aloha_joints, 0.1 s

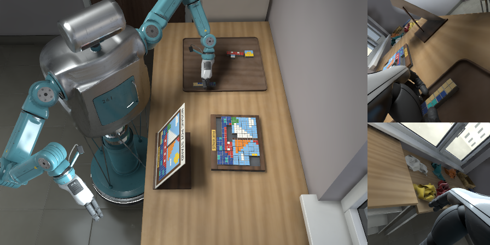R joints 48 56 -13 124 56 -101 36, 474 -329 230, 0 0 -100, 100 0 0, 96, tips 15 -12 123, 21 106 124, 4 106 125. L joints 64 120 -110 121 -33 22 81, 200 454 16, 0 0 -100, -77 64 0, 17, tips 16 -24 106, 17 -69 108, 7 -44 74. Torso joints 289. Base. Camera 1015 -354 1299, -45 36 -82, 65 76 -2
[1.124, 2.101, -1.921, 2.113, -0.576, 0.389, 1.419, 0.18, 0.016, -0.024, 0.106, 0.017, -0.069, 0.108, 0.007, -0.044, 0.074, 0.830, 0.974, -0.228, 2.172, 0.981, -1.770, 0.623, 1.00, 0.015, -0.012, 0.123, 0.021, 0.106, 0.124, 0.004, 0.106, 0.125, 0.289, 0.000, 0.000, 0.000]

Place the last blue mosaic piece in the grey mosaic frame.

[1.144, 2.083, -1.951, 2.097, -0.572, 0.380, 1.405, 0.18, 0.016, -0.024, 0.106, 0.017, -0.069, 0.108, 0.007, -0.044, 0.074, 0.829, 0.974, -0.228, 2.172, 0.981, -1.770, 0.623, 1.00, 0.015, -0.012, 0.123, 0.021, 0.106, 0.124, 0.004, 0.106, 0.125, 0.289, 0.000, 0.000, 0.000]
